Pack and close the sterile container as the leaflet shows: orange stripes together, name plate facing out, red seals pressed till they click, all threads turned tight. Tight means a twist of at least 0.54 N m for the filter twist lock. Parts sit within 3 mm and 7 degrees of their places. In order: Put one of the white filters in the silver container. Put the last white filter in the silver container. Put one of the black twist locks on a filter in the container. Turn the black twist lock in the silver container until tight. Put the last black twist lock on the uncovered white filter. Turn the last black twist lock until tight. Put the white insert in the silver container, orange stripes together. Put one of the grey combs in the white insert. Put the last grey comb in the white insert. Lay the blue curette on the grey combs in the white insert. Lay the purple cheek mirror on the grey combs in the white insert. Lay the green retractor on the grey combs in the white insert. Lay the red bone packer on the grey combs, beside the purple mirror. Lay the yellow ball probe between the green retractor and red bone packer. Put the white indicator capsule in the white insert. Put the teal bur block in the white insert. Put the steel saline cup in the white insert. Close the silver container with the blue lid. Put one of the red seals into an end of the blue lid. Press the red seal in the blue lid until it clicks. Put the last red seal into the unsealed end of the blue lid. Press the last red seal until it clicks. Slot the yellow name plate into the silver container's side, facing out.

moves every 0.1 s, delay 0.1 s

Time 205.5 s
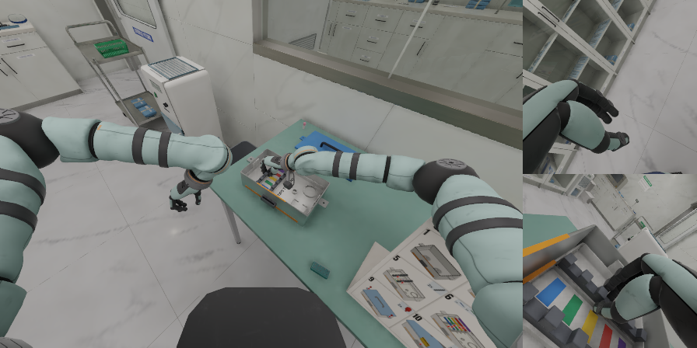C552 R506632356483597515423477560009t513528605i517549606m504549606e588569297 L449612311500600500594500533023t512479605i518443605m504443605e407544299 E500544

R497500501490500488500
R497500501491500488500
R498501500495500492500
hold
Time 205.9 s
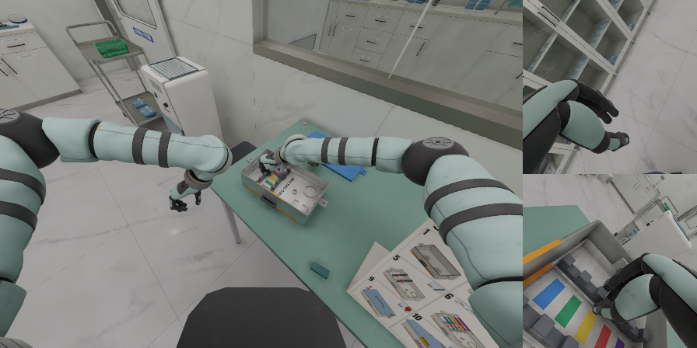C552 R505632357500600503421498561009t513527605i517549606m504548605e579560302 L449612311500600500594500533023t512479605i518443605m504443605e407544300 E500544

hold
R501499499
hold
R500499499
